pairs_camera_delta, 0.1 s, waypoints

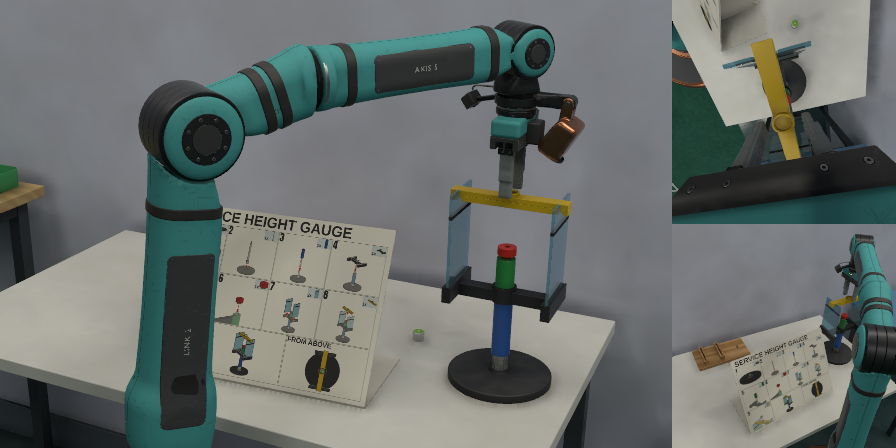R 287 -62 1627, -1 94 33, 44 -30 85, 49. Camera 840, 0 -94 -34

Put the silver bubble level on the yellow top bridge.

position x=+0 y=-37 z=+39 rotation rx=+0.0 ry=-0.5 rz=-0.2 grip=-5
